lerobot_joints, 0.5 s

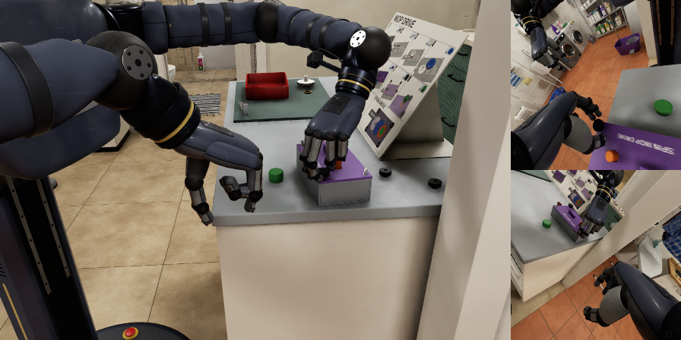R joints 100 54 -96 127 77 -56 32, 453 -107 1006, 0 0 -100, 69 72 0, 27, tips 15 17 124, 15 75 125, 6 43 74, -10 41 66, -21 39 59. L joints 89 41 -92 83 125 -75 -76, 522 141 953, 0 0 -100, 38 93 -1, 32, tips 15 -23 124, 24 -70 126, 7 -70 125, -10 -40 66, -21 -39 60. Torso joints 673. Base. Camera 655 -511 1286, -34 83 -45, 93 35 -4
{"right_j1.pos": 100.1, "right_j2.pos": 54.2, "right_j3.pos": -96.0, "right_j4.pos": 126.8, "right_j5.pos": 77.2, "right_j6.pos": -55.6, "right_j7.pos": 32.1, "right_grip.pos": 28, "right_thumb_x.pos": 15.3, "right_thumb_y.pos": 17.5, "right_thumb_z.pos": 124.4, "right_index_x.pos": 15.2, "right_index_y.pos": 75.4, "right_index_z.pos": 125.2, "right_middle_x.pos": 6.5, "right_middle_y.pos": 43.1, "right_middle_z.pos": 73.7, "right_ring_x.pos": -9.8, "right_ring_y.pos": 40.6, "right_ring_z.pos": 65.6, "right_little_x.pos": -21.5, "right_little_y.pos": 39.3, "right_little_z.pos": 59.4, "left_j1.pos": 88.6, "left_j2.pos": 40.9, "left_j3.pos": -92.4, "left_j4.pos": 83.0, "left_j5.pos": 125.4, "left_j6.pos": -75.3, "left_j7.pos": -75.9, "left_grip.pos": 33, "left_thumb_x.pos": 14.9, "left_thumb_y.pos": -23.4, "left_thumb_z.pos": 124.4, "left_index_x.pos": 23.9, "left_index_y.pos": -70.1, "left_index_z.pos": 125.5, "left_middle_x.pos": 6.6, "left_middle_y.pos": -70.4, "left_middle_z.pos": 125.1, "left_ring_x.pos": -10.0, "left_ring_y.pos": -39.9, "left_ring_z.pos": 66.1, "left_little_x.pos": -21.1, "left_little_y.pos": -39.0, "left_little_z.pos": 59.6, "t1.pos": 673.4, "forward.pos": 0.0, "left.pos": 0.0, "turn_left.pos": 0.0}

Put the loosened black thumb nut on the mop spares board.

{"right_j1.pos": 100.2, "right_j2.pos": 54.3, "right_j3.pos": -95.9, "right_j4.pos": 126.8, "right_j5.pos": 77.4, "right_j6.pos": -55.7, "right_j7.pos": 32.0, "right_grip.pos": 28, "right_thumb_x.pos": 15.2, "right_thumb_y.pos": 17.6, "right_thumb_z.pos": 124.4, "right_index_x.pos": 15.2, "right_index_y.pos": 75.2, "right_index_z.pos": 125.2, "right_middle_x.pos": 6.5, "right_middle_y.pos": 43.4, "right_middle_z.pos": 73.5, "right_ring_x.pos": -9.8, "right_ring_y.pos": 40.6, "right_ring_z.pos": 65.6, "right_little_x.pos": -21.1, "right_little_y.pos": 38.5, "right_little_z.pos": 58.9, "left_j1.pos": 88.8, "left_j2.pos": 39.2, "left_j3.pos": -92.5, "left_j4.pos": 80.7, "left_j5.pos": 126.3, "left_j6.pos": -78.4, "left_j7.pos": -80.1, "left_grip.pos": 33, "left_thumb_x.pos": 15.2, "left_thumb_y.pos": -22.8, "left_thumb_z.pos": 124.4, "left_index_x.pos": 23.9, "left_index_y.pos": -69.8, "left_index_z.pos": 125.5, "left_middle_x.pos": 6.7, "left_middle_y.pos": -70.3, "left_middle_z.pos": 125.2, "left_ring_x.pos": -10.0, "left_ring_y.pos": -40.0, "left_ring_z.pos": 65.7, "left_little_x.pos": -21.6, "left_little_y.pos": -39.0, "left_little_z.pos": 59.9, "t1.pos": 672.7, "forward.pos": 0.0, "left.pos": -0.1, "turn_left.pos": 0.0}
